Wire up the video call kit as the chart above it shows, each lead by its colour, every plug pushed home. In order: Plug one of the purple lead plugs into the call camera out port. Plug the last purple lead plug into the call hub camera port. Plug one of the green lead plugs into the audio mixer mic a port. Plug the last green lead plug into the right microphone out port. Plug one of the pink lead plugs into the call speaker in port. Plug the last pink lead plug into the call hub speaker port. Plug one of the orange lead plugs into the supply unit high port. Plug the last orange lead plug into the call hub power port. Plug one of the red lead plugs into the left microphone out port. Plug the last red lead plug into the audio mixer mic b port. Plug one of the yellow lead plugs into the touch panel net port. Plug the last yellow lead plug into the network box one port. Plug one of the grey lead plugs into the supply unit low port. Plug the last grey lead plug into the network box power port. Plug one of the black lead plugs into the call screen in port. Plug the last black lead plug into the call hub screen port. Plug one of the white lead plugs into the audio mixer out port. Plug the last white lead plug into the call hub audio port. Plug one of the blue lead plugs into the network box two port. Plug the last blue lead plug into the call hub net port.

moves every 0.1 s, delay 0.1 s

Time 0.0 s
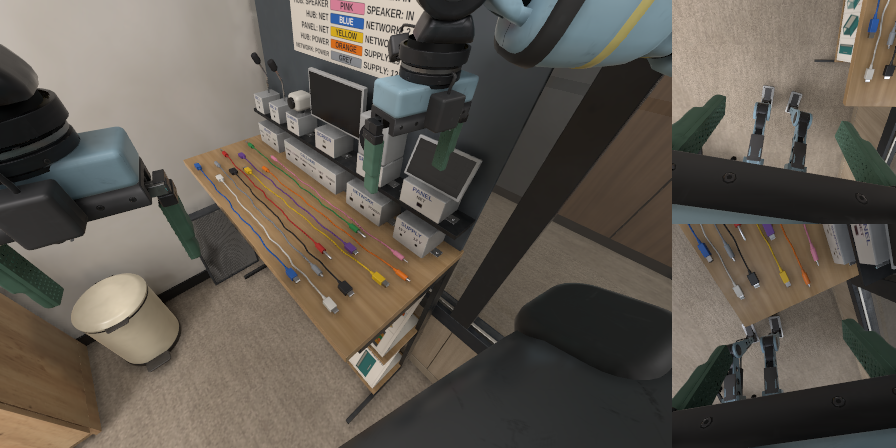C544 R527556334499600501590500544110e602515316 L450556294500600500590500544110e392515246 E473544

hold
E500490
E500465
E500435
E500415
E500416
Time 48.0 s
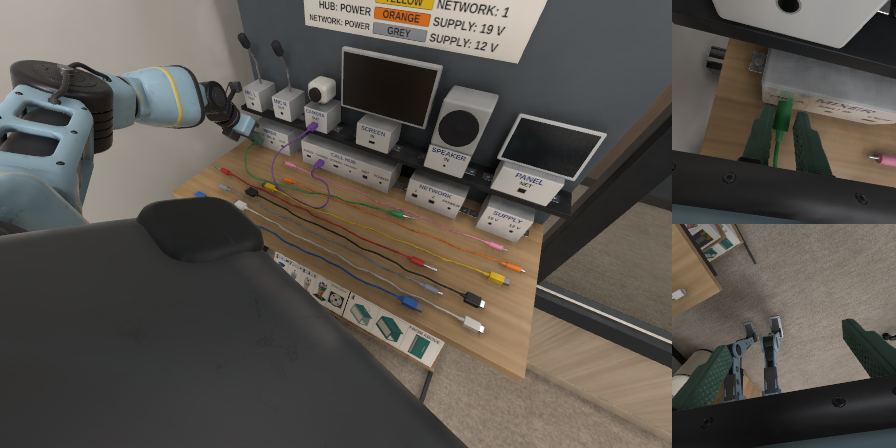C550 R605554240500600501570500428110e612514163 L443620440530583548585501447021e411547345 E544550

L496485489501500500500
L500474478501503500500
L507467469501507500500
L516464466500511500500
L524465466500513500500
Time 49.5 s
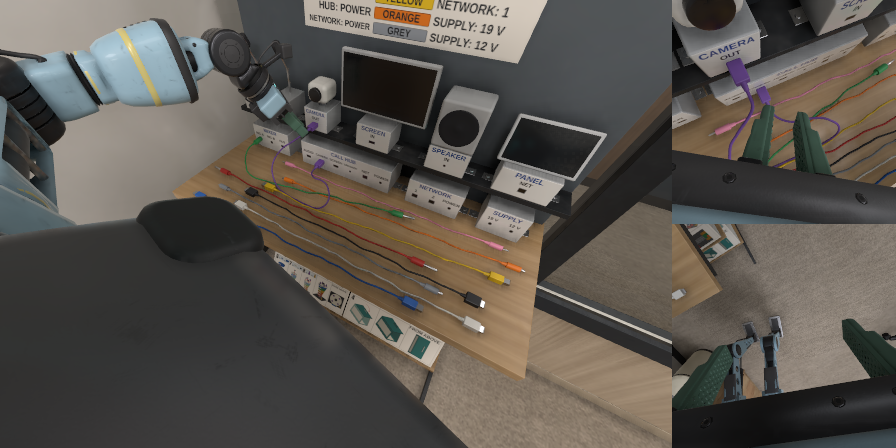C550 R605554240501600501570500428110e612514164 L489589397555582518530501405021e400541338 E544550

L544517474500517500500e524494517
L543521474499517499500e526496516
L543521475499517499500e529496516
L542524475500516500500
L541525476500516499500
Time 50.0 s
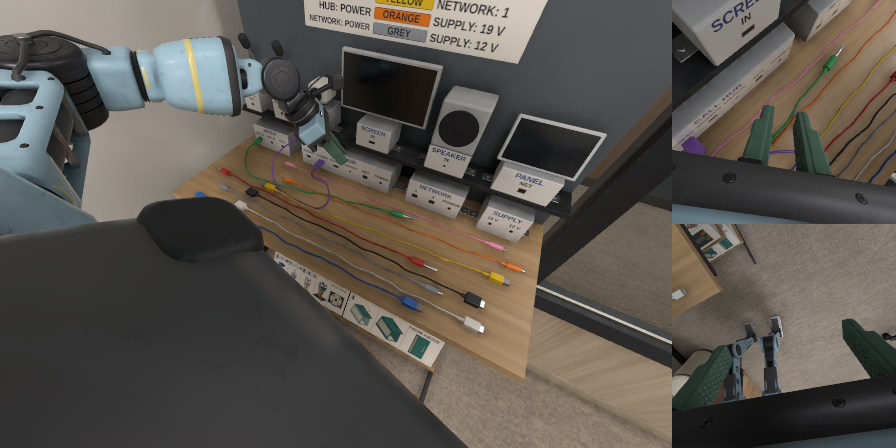C550 R605554240500600501570500428110e612514163 L512600382558582500499500400021e415539346 E544550

L542524476500516499500
L543522477500516499500
L544521477500516500500e543507511
L542520480500515500500e545508509
L538519483500513499500e542511506
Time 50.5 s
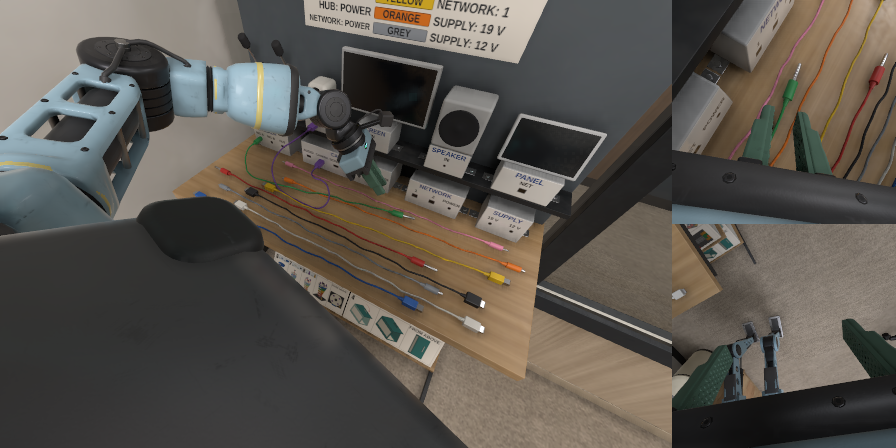C550 R605554240501600501570500428110e612514163 L537613369555581481467500405021e437543352 E544550

L525518489500509499500
L513514495500504500500
L503508499500501500500
L501502500
hold
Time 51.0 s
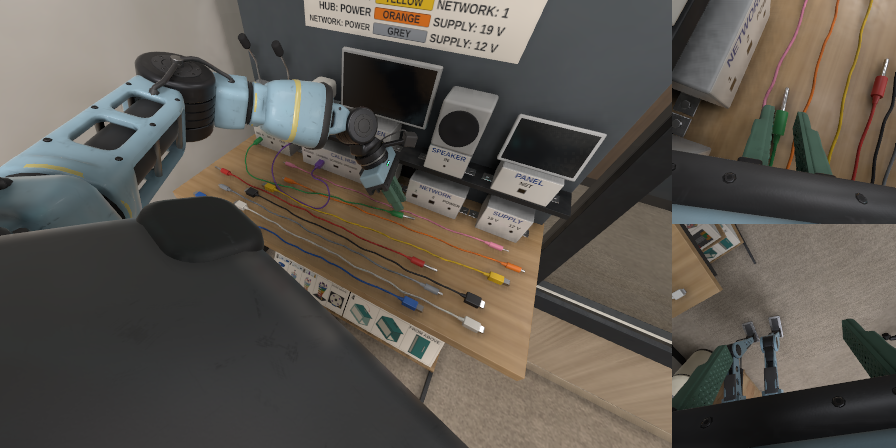C550 R605554240500600501570500428110e612514163 L543618367554581478462500408021e446547353 E544550

hold
L499508500501502501497
L498516501501503501500
L499518501
L500514500
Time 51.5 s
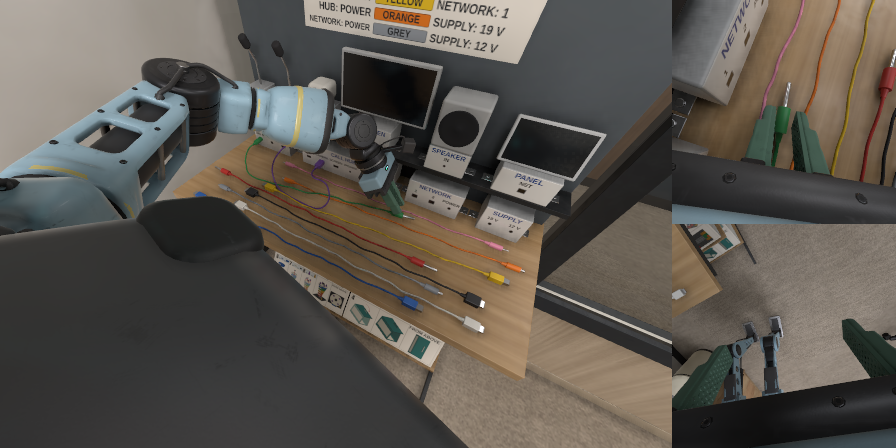C550 R605554240500600501570500428110e612514163 L542623367553582477459501409018e447550353 E544550

L500510499
L500506500
L500503500
L500501500
hold
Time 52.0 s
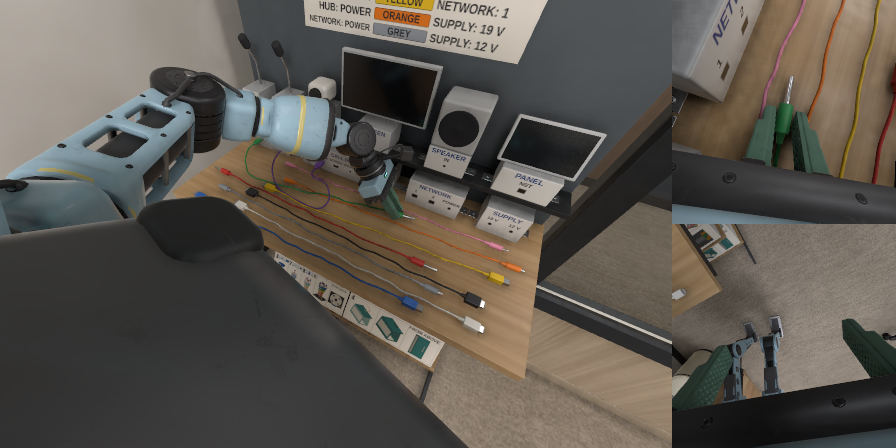C550 R605554240500600501570500428110e612514163 L542626367553582477459501409018e448552353 E544550

L500500500500500500482
hold
hold
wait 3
L499490501
L495478502500498500500
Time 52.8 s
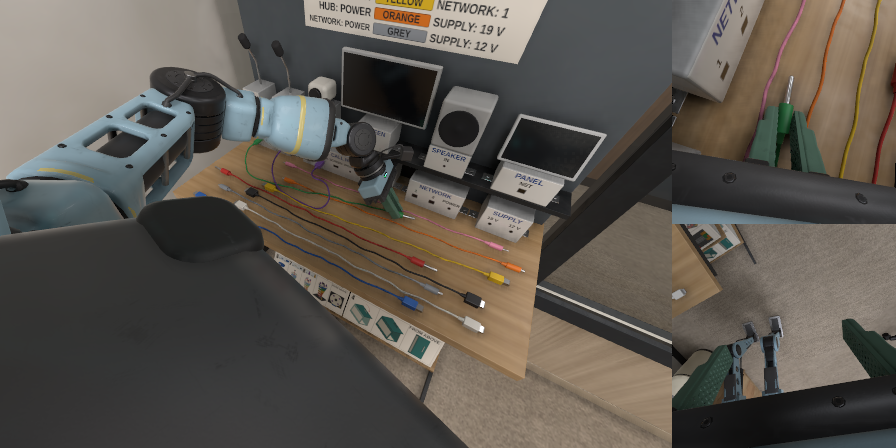C550 R605554240500600501570500428110e612514163 L542626367553582477459501409014e447551353 E544550

L482469507500492500500e474479500
L469467513500487500500e461474497
L461469518500483500500
L458472520500481500500
L458475521500481501500
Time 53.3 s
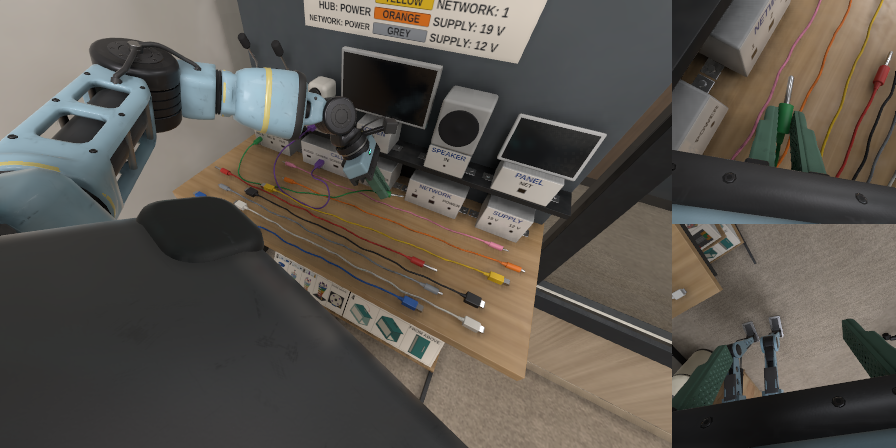C550 R605554240500600501570500428110e612514163 L526608374558581491483501401014e427541351 E544550

L459474523500481501500
L460475524500481500500
L460476524500481500500
L460478524500481501500
L460479524500481501500
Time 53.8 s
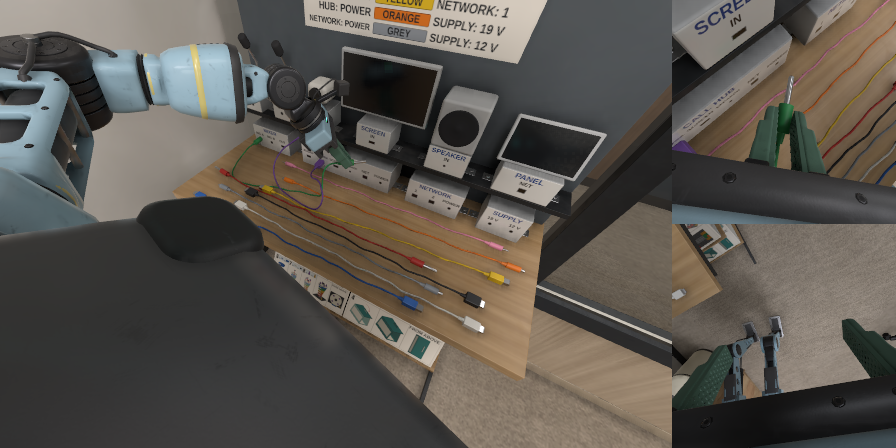C550 R605554240500600501570500428110e612514163 L504595387557582512519501402014e407539343 E544550

L460482524500481500500
L459484524501480500500
L459488524501480500500
L460492524500481500500
L460497524500481501500
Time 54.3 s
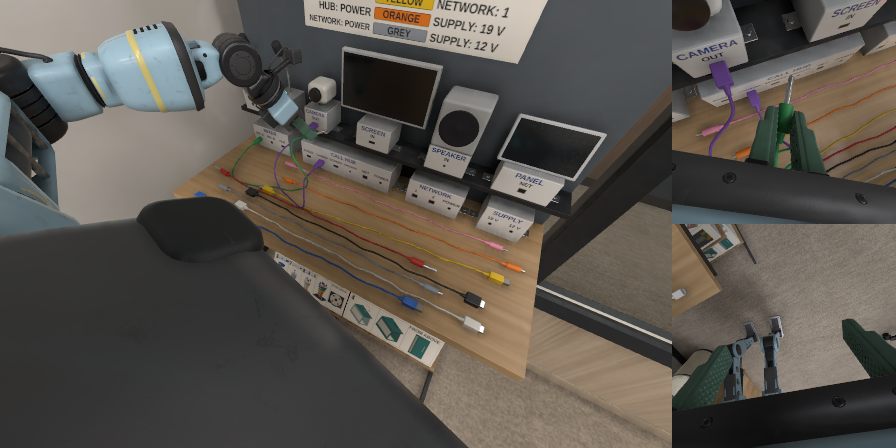C550 R605554240500600501570500428110e612514163 L485588399550581530550501413014e396542335 E544550

L460500525500481501500
L460505525500480500500
L461509526501481500500
L465515528501482501500
L472519529500484501500
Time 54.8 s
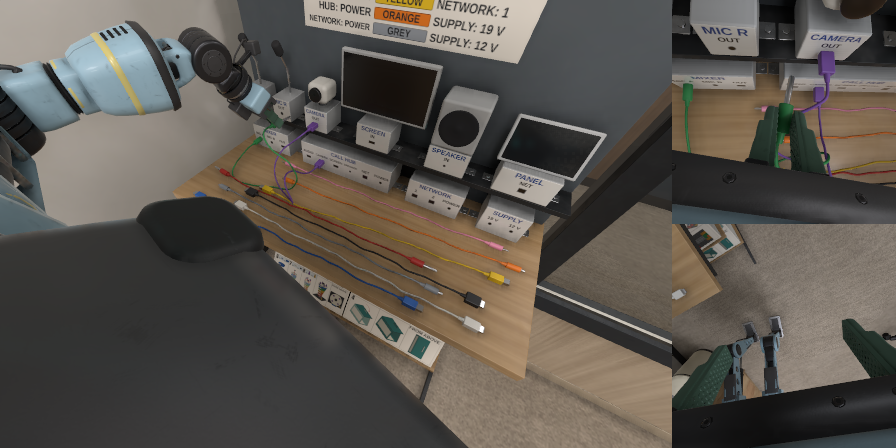C550 R605554240500600501570500428110e612514163 L464590413536581545577502436014e392544332 E544550

L485517524500489500500
L496512516500495500500
L501505507
L501501502
hold
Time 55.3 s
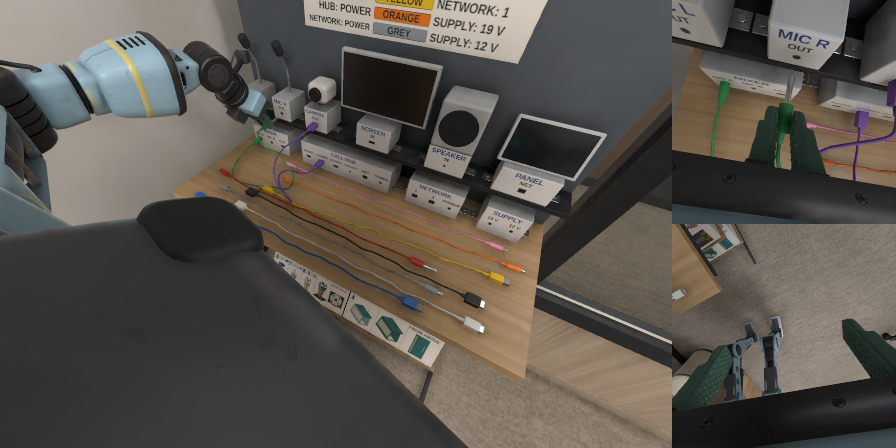C550 R605554240500600501570500428110e612514163 L458597422530582549585502447014e395543335 E544550

hold
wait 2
L503498503501499499500
L506497507501499498500
L506497508
L505499507
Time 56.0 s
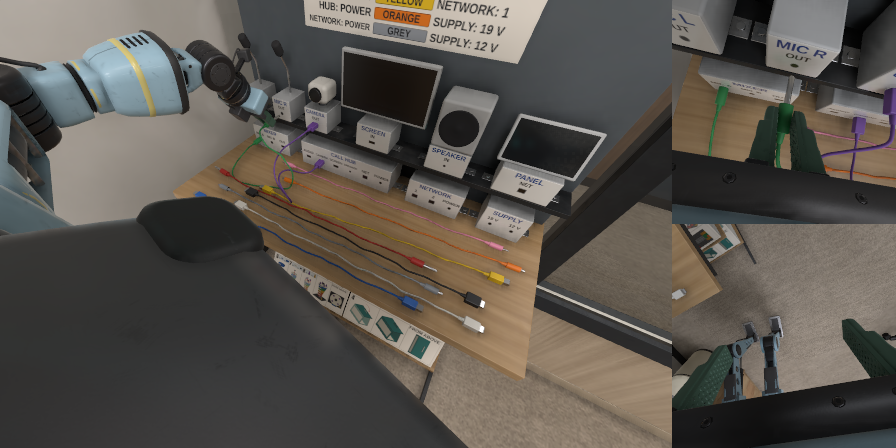C550 R605554240500600501570500428110e612514163 L460596424531581550585500447014e397543336 E544550

L505500509
L507500511
L505500508
hold
hold
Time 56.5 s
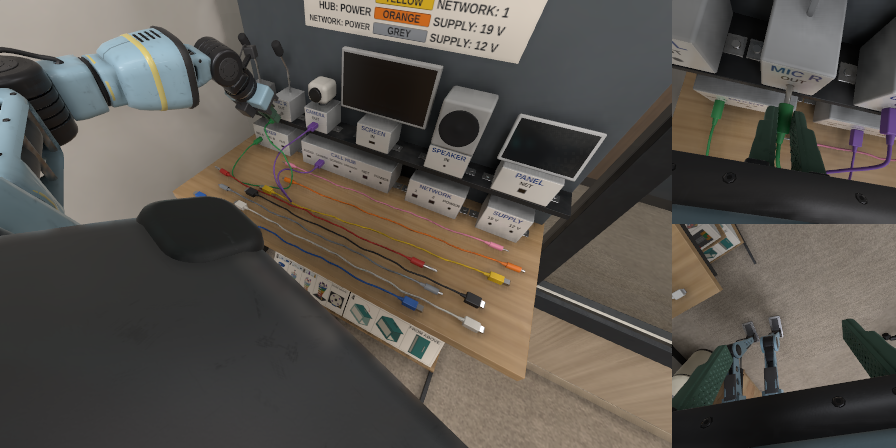C550 R605554240500600501570500428110e612514164 L462596428531581550585501447014e401542339 E544550

L503500503
L505500507
L506500509
L506500509
L507500510502500499500
L508500512
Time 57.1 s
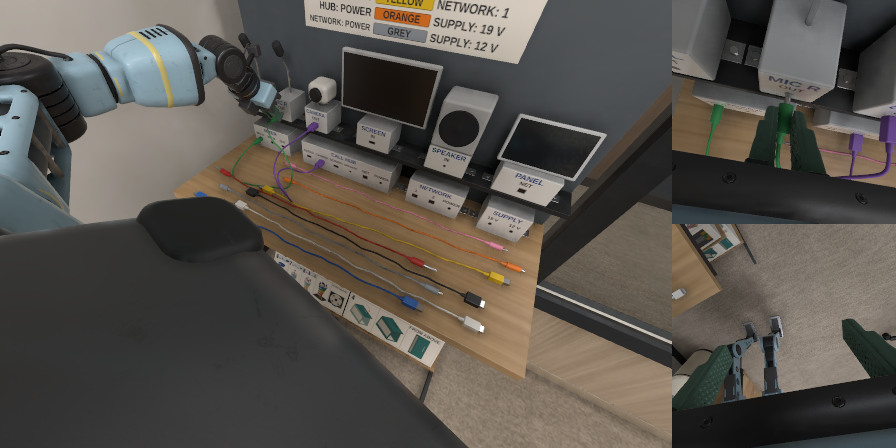C549 R605554240501600501570500428110e612514164 L464596431530582549585500447014e404542342 E544550

L508500513503500498500
L508500512503500498500
L507500510
hold
hold
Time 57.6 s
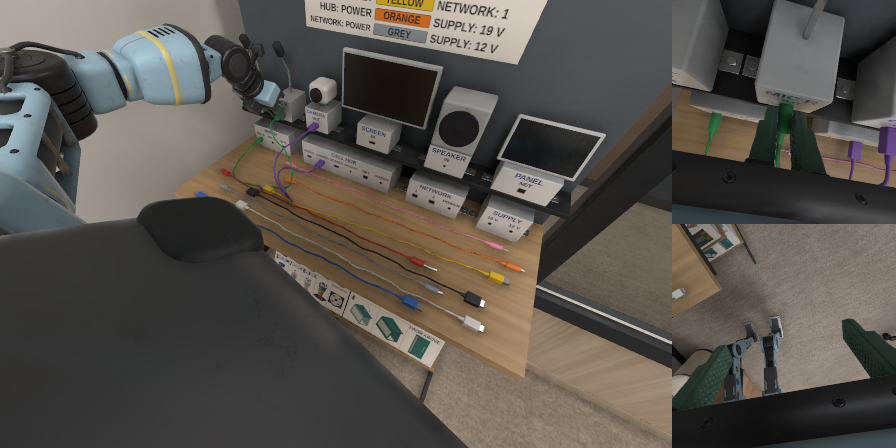C549 R605554240501600501570500428110e612514164 L466596434531581550585500447014e407542343 E544550

L503500503502500499500
L499500498501500500500
L499500497
hold
hold
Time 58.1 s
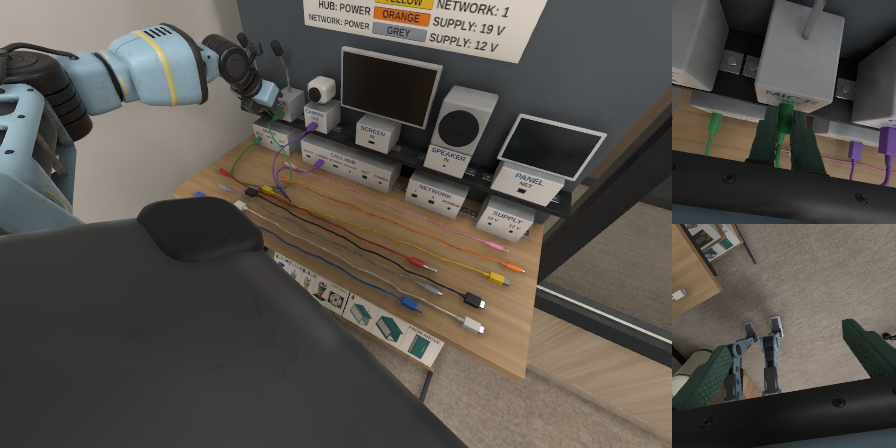C550 R605554240500600501570500428110e612514163 L465596432530581551585501448014e405542341 E544550

hold
L500500498499500500510
L500500497499500500507
hold
hold
